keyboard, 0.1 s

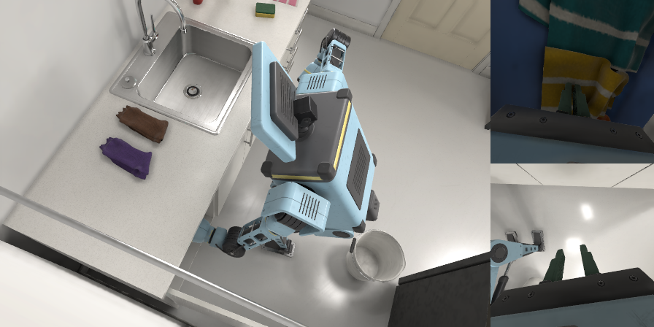R 364 1618 1024, -2 100 0, 14 0 99, 30. L -288 1625 445, -32 94 7, -87 -32 37, 5. Base. Camera 2173, 7 90 43, 100 -7 0

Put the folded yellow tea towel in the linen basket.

L> d6 s2 z3
